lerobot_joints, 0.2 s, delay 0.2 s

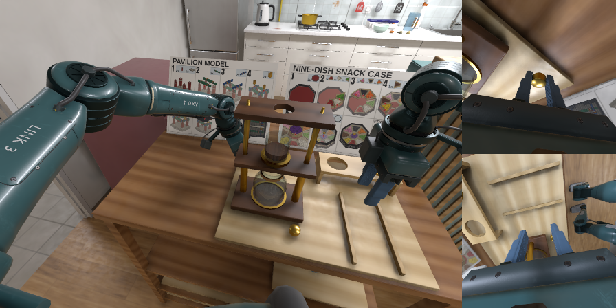R joints 113 44 -110 107 -75 82 149, 441 -185 172, 0 0 -100, -100 0 0, 43. L joints 97 18 -125 60 -55 48 -31, 623 99 46, 17 -30 -94, 87 50 0, 25. Torso joints 384. Base. Camera 112 20 492, 75 18 -64, 23 -97 0
{"right_j1.pos": 113.0, "right_j2.pos": 44.0, "right_j3.pos": -109.7, "right_j4.pos": 106.7, "right_j5.pos": -75.2, "right_j6.pos": 82.1, "right_j7.pos": 149.1, "right_grip.pos": 39, "left_j1.pos": 97.0, "left_j2.pos": 17.6, "left_j3.pos": -124.6, "left_j4.pos": 60.1, "left_j5.pos": -55.3, "left_j6.pos": 48.3, "left_j7.pos": -30.9, "left_grip.pos": 22, "t1.pos": 384.3, "forward.pos": 0.0, "left.pos": 0.0, "turn_left.pos": 0.0}

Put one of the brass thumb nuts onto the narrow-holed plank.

{"right_j1.pos": 113.0, "right_j2.pos": 44.0, "right_j3.pos": -109.7, "right_j4.pos": 106.7, "right_j5.pos": -75.2, "right_j6.pos": 82.1, "right_j7.pos": 149.1, "right_grip.pos": 39, "left_j1.pos": 106.8, "left_j2.pos": 23.3, "left_j3.pos": -122.3, "left_j4.pos": 65.8, "left_j5.pos": -54.4, "left_j6.pos": 56.4, "left_j7.pos": -29.9, "left_grip.pos": 0, "t1.pos": 384.4, "forward.pos": 0.0, "left.pos": -0.1, "turn_left.pos": 0.0}
